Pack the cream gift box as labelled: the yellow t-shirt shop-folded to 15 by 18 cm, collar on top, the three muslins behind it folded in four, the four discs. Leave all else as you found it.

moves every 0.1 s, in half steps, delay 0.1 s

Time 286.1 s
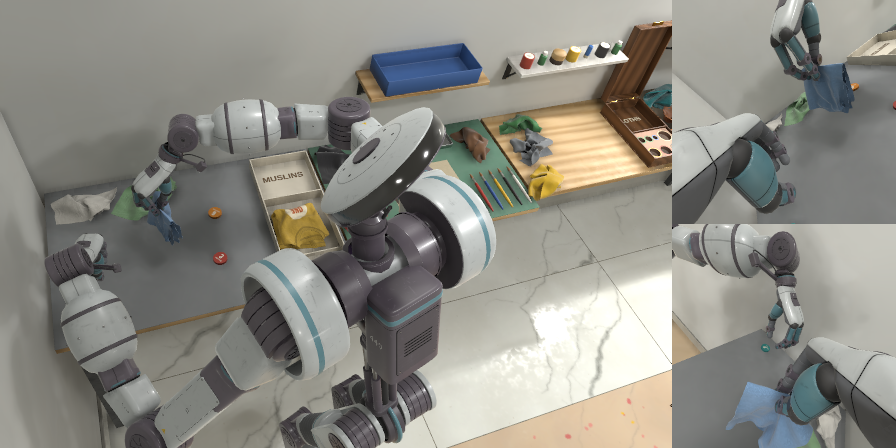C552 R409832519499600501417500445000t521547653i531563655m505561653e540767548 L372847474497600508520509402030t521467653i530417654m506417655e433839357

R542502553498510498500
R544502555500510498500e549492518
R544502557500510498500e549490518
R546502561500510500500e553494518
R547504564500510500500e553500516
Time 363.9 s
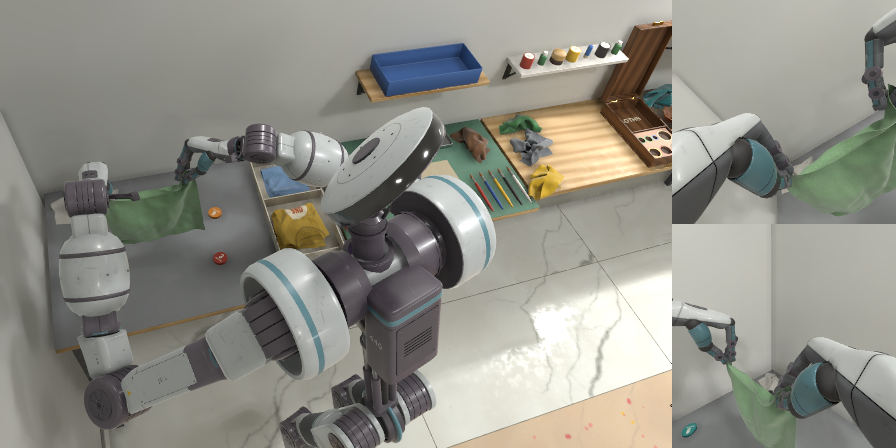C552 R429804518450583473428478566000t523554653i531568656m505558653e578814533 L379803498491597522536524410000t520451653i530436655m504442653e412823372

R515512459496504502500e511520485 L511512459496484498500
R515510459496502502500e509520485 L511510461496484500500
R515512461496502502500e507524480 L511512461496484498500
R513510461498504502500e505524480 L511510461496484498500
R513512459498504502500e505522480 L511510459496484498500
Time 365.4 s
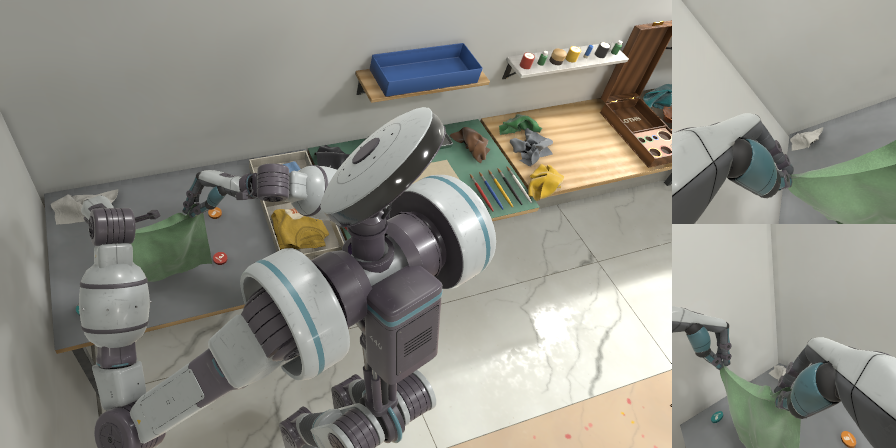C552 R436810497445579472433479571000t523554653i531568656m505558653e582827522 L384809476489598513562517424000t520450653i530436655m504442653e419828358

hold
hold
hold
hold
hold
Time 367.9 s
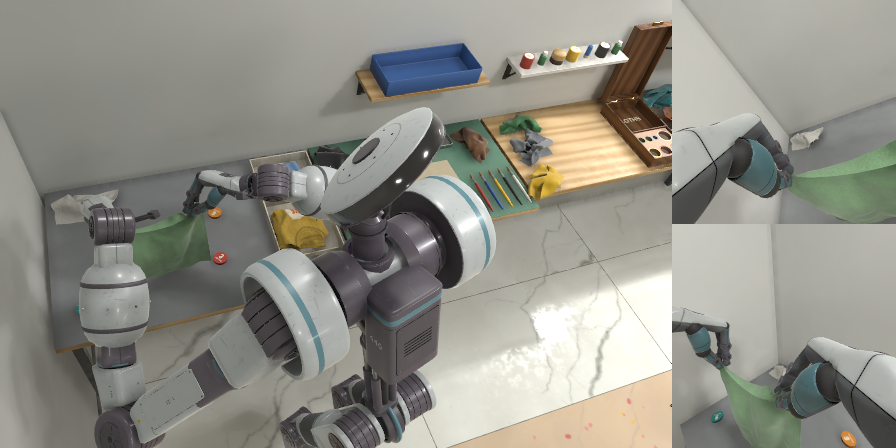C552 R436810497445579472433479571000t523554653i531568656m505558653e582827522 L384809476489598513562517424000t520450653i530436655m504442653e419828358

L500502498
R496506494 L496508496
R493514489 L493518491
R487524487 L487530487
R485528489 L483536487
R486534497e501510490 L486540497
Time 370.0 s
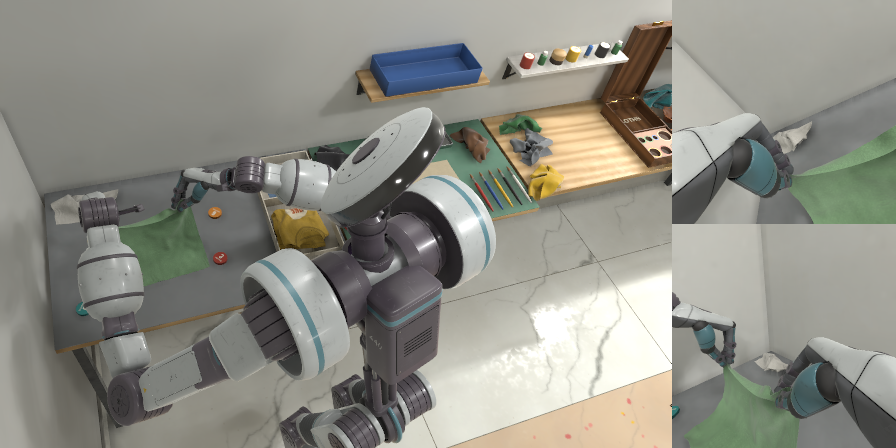C552 R420843528452582468428484568000t523554653i531568656m505558653e579822527 L368843508495600507554509417000t520450653i530436655m504442653e420831381

R481532547500498496500e481478519 L481532547496508498500
R483534547500496496500e479482514 L483534547496508498500
R483530547500496496500 L483530545496508498500
R481528547500496496500 L483526545496508498500
R481530543498496496500 L483530545494508498500
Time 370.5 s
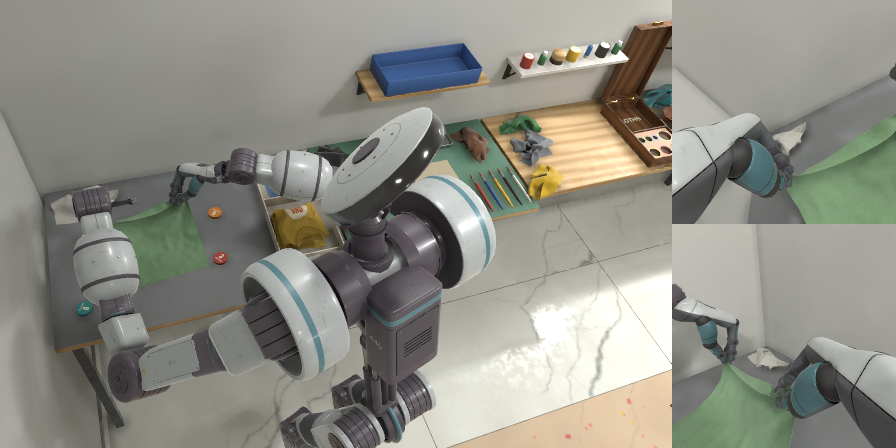C552 R415851540456583467425486565000t523554653i531568656m505558653e573816531 L363851519498600503548503413000t520450653i530436655m504442653e418828393

R481528543498496496500 L481526543496506498500
R485522537 L485522537496506498500
R490516525500498498500 L490516525498504498500
R495508512 L495508514
hold
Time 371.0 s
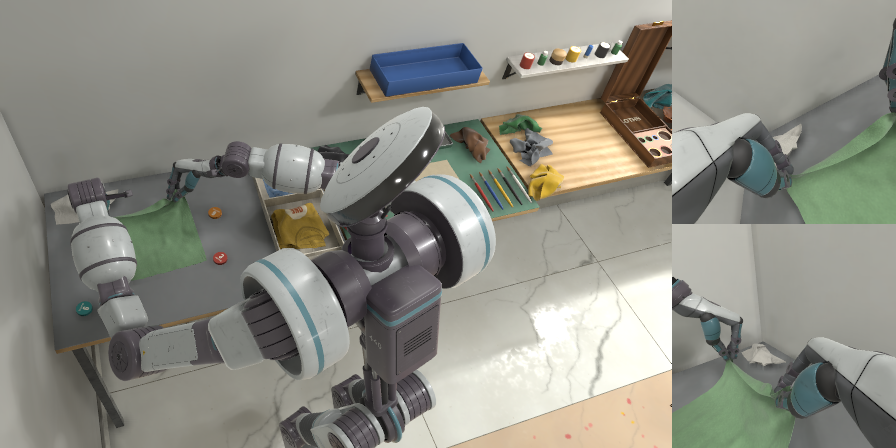C552 R412856548458584465423489563000t523554653i531568656m505558653e568813533 L360856527500600500545500411000t520450653i530436655m504442653e417825402

hold
hold
hold
hold
R505500490502500500500 L505496492500502500500
R509500481506498500500 L507494480502504500500
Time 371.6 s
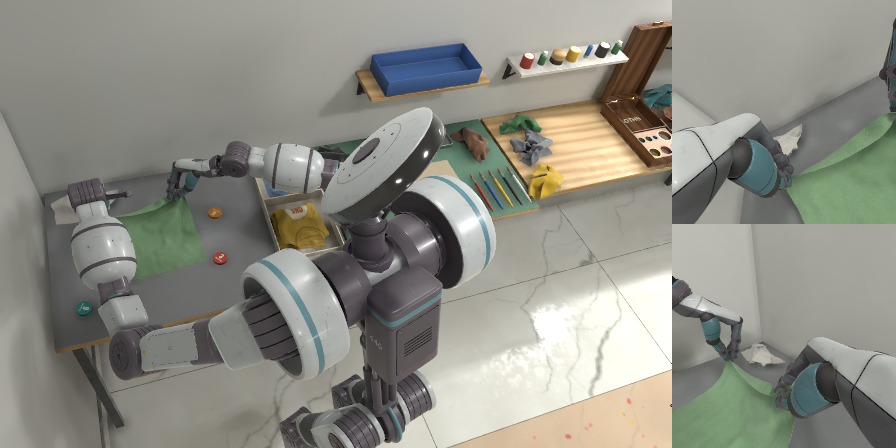C552 R412856547458584465424488563000t523554653i531568656m505558653e569813533 L360856527500600500544500410000t520450653i530436655m504442653e417826402

R514500467510496499500 L512492469504506502500
R517498459510494499500 L517494459504508502500
R518498451512494501500e522508496 L519498455504508502500
R519502453514494501500e525510494 L517502455504508500500
R517506453514494501500 L517506457506508500500
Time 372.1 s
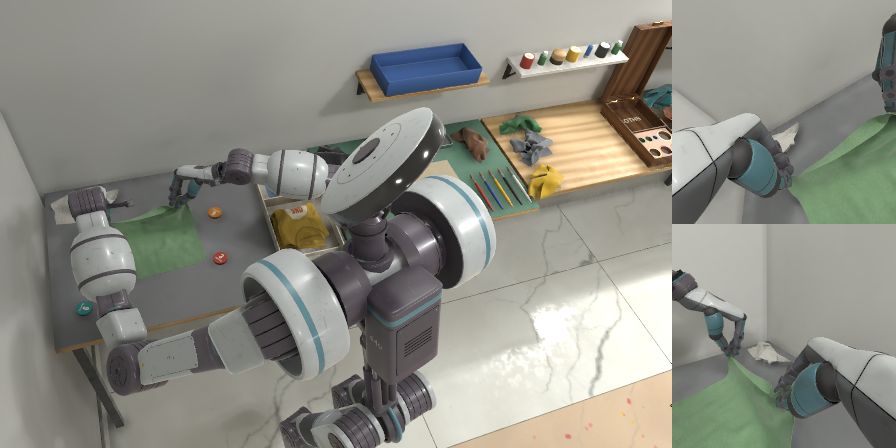C552 R416856538459587471421483559000t523554653i531568656m505558653e574816532 L364855518498600503540504408000t520450653i530436655m504442653e417828389

R517512453514492501500 L517512455506508500500
R515514453516492501500 L517516453506508502500
R517516455516494503500 L517516455506508502500
R517516457516494503500 L517518457508508503500
R517520457514492503500 L515520457508508501500
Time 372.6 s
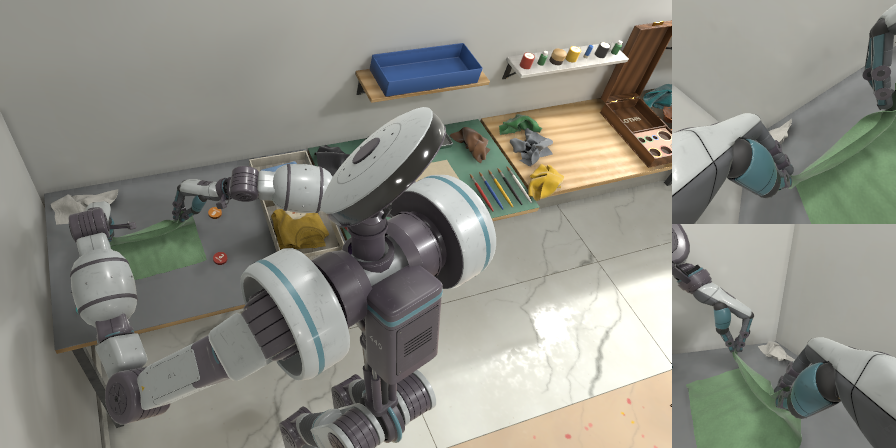C552 R420859527459589481419474552000t523554653i531568656m505558653e579822527 L368858508496600509533510406000t520450653i530436655m504442653e420831374

R515522457516492503500 L517524457508510501500
R517526457516492505500 L515524457510508503500
R517528457516492505500 L515526459510508503500
R517528461516494503500e520522477 L515528459510508503500
R515528461514494503500 L513528461510508503500
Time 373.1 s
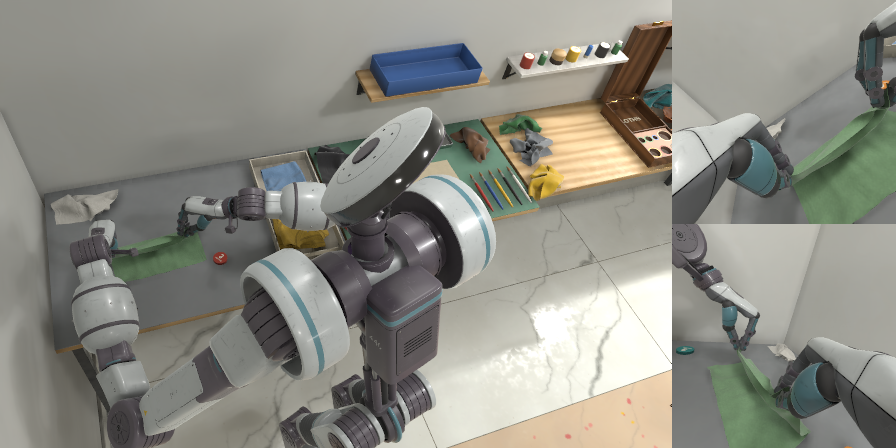C552 R425866516457590491416464541000t523554653i531568656m505558653e585829520 L372865496495598518525519405000t520450653i530436655m504442653e425833359

R515530463514494503500 L515530461510508501500
R515532463510494505500 L515532463508506501500e521504453
R513530465508494505500 L513530465506506500500e521504459
R512526473506496502500 L510526473e516502469
R507518480504498502500 L507518480502504500500
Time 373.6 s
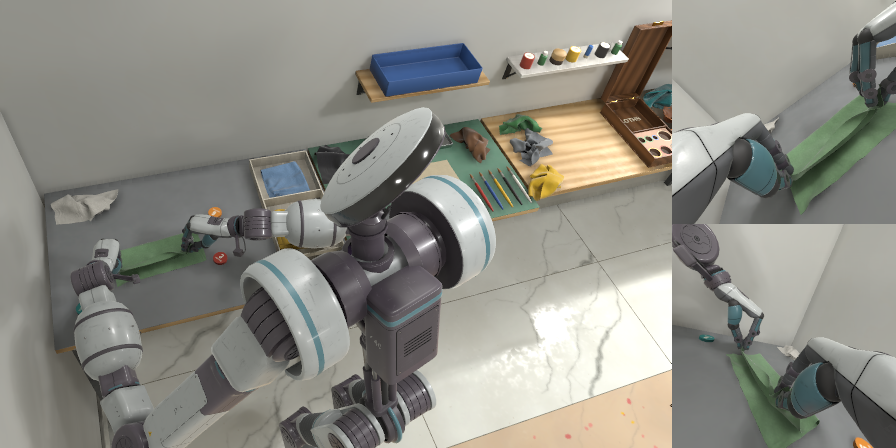C552 R428873508454589497416458534000t523554653i531568656m505558653e589834514 L376872488495597525520525405000t520450653i530436655m504442653e430833347

R505510488 L505512488
hold
R500500500
hold
hold
hold
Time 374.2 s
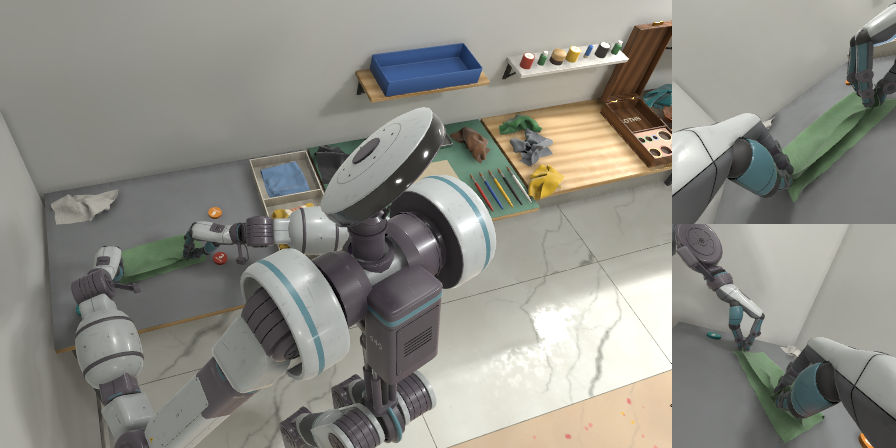C552 R428874506454588497416457533000t523554653i531568656m505558653e590835512 L376873486495597525519525405000t520450653i530436655m504442653e430833345

R504500498t502526488i497478490m501495496 L500500496t505471488i499521491m502505497
R506500496t500508495i498492495m501507499 L500500494t503489495i500505497m502494499
R508500497t499486500i501512500m500516501 L503500490t502509499i501487499m501484500
R506500496t500478501i503514499m501519501 L503500490t502517500i501482499m501478501
R508502495t499476501i501514499m501518501 L503500490t502520501i500482499m501482501
R508502495t500488501i500506499m500511501 L503500490t500512501i500490500
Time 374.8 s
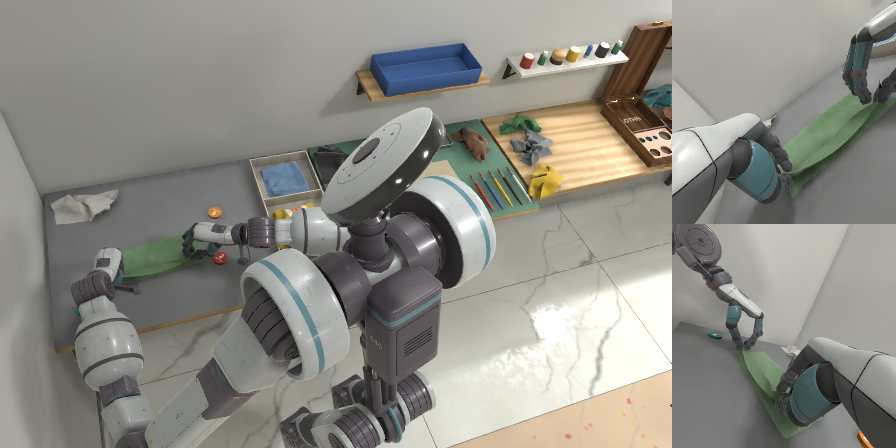C552 R430874505454588497416457533018t521539653i530580655m506576654e591836511 L377873484495597525519525405019t521461653i530422654m506422654e430832343

R508500495t500497500 L503500490t500503500i500497500m500497500
R506498494 L503500490
R506500494 L503500490
R506500494 L503502490
hold
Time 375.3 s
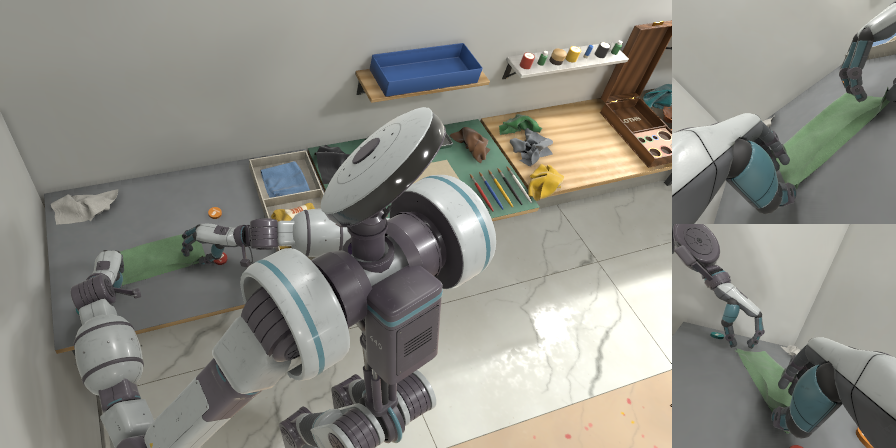C552 R432874504454589497416457533031t521532653i530583654m506583654e593836511 L377873482495597525519525405031t521468653i530416654m506416654e431832341

hold
L500498500
hold
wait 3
R506480496t500499500i500501500m500501500 L500484496
R515458493t500495500i500505500m500505500 L503464492
